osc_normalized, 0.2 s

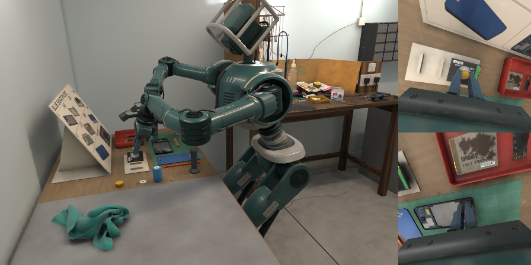R 410 -110 21, 5 10 -99, 2 -100 -10, 6. L 499 39 41, 36 -17 -92, 3 -98 19, 17. Base. Camera 499 1144 480, -21 -92 -33, -97 24 -4

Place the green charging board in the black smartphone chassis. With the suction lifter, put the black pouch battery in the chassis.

[-0.010, -0.009, 0.000, 0.000, 0.000, 0.000, 1.00, 0.000, 0.000, 0.000, 0.000, 0.000, 0.000, 0.99, 0.000, 0.000, 0.000]
